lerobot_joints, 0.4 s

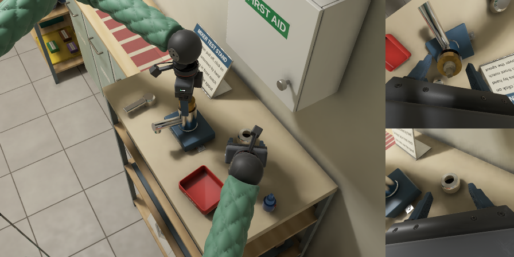R joints 75 27 -81 89 -90 38 -16, 902 120 60, 28 77 -57, 94 -34 0, 79. L joints 100 51 -96 108 96 -89 35, 754 249 143, 0 -1 -100, 35 94 -1, 76. Torso joints 607. Base. Camera 605 -571 1090, 12 60 -79, 98 -21 -1
{"right_j1.pos": 75.5, "right_j2.pos": 27.3, "right_j3.pos": -80.7, "right_j4.pos": 88.8, "right_j5.pos": -90.5, "right_j6.pos": 37.8, "right_j7.pos": -15.9, "right_grip.pos": 72, "left_j1.pos": 99.9, "left_j2.pos": 51.5, "left_j3.pos": -95.9, "left_j4.pos": 107.9, "left_j5.pos": 96.1, "left_j6.pos": -89.1, "left_j7.pos": 35.4, "left_grip.pos": 69, "t1.pos": 606.9, "forward.pos": 0.0, "left.pos": 0.0, "turn_left.pos": 0.0}

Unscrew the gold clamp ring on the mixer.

{"right_j1.pos": 75.6, "right_j2.pos": 27.3, "right_j3.pos": -80.6, "right_j4.pos": 88.9, "right_j5.pos": -90.4, "right_j6.pos": 37.9, "right_j7.pos": -15.7, "right_grip.pos": 72, "left_j1.pos": 99.2, "left_j2.pos": 51.3, "left_j3.pos": -94.6, "left_j4.pos": 107.7, "left_j5.pos": 96.0, "left_j6.pos": -90.3, "left_j7.pos": -17.5, "left_grip.pos": 69, "t1.pos": 604.0, "forward.pos": 0.0, "left.pos": 0.0, "turn_left.pos": 0.0}
